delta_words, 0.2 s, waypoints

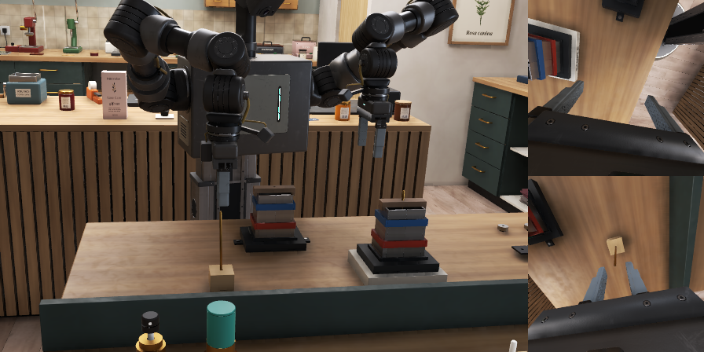R -70 394 1150, 0 100 -1, 13 -1 -99, 34. L 279 354 1463, -1 100 0, -17 0 99, 110. Base. Camera 596, 1 29 96, 100 -4 0

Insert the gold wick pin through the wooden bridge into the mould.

R left 1 down 14 L right 0 tipaway 0 B500500500
